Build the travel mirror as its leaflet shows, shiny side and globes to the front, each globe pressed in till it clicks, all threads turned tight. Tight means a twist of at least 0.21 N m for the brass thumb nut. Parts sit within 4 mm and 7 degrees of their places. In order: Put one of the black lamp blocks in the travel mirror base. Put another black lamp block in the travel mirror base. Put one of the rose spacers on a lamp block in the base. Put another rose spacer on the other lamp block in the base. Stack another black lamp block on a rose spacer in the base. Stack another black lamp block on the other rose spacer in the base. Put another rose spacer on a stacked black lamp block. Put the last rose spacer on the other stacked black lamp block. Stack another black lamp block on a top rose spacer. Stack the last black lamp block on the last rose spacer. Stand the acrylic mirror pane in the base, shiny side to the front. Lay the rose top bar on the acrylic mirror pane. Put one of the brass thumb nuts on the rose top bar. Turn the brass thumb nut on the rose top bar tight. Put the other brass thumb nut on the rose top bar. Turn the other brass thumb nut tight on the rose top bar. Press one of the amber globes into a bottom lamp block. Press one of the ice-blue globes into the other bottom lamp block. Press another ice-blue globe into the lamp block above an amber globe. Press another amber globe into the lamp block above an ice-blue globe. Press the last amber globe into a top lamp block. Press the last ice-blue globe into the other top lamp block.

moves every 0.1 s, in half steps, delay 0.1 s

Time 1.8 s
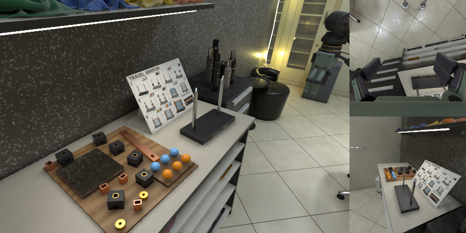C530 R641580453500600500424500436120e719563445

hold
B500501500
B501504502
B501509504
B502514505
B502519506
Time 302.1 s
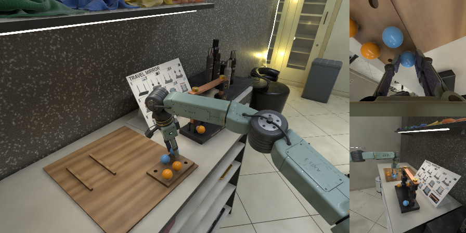C530 R500636428524597510465499594035e564581377

R513446510510512508500
R522462515516518513500
R525486519520522515500
R527496519519524516500
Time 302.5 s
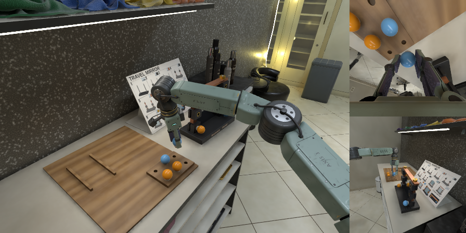C530 R504627430518597518475487596035e570574377

R527496519520522519500
R527494519520520521500e572494514
R527494519519520523500e573510517
R527496519518522525500e576518516
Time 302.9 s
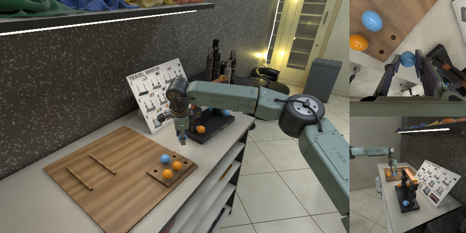C530 R509626434508595530494471595035e585570380

R527496519517520526500e572510510
R526494521515518526500e568502502
R526494521515518528500
R527494519514516529500
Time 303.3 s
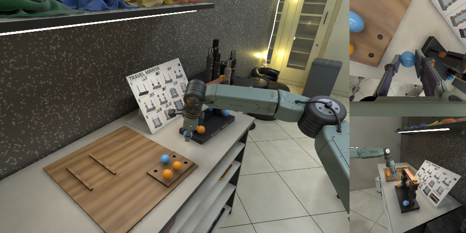C530 R515625439495591542515459590035e601572382

R527494519514514529500
R527494519512514529500
R525496519511514531500
R525496519511510532500
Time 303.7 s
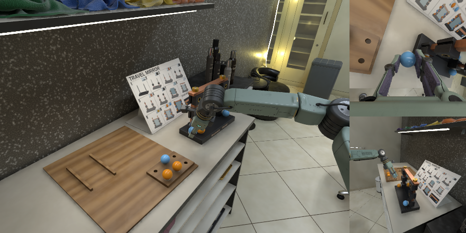C530 R521623443481583552535456583035e616573381

R525494519509510532500
R527494519508510533500
R525494519508508533500
R525494519507506535500
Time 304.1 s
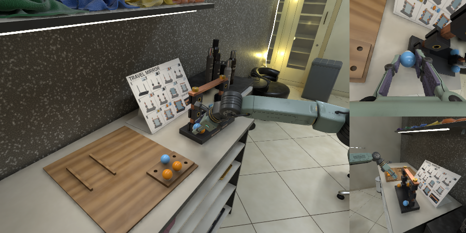C530 R527622447465572560552461576035e630579379

R525494519507506535500
R525494519507504535500
R524494516507502535500
R526494517505502536500
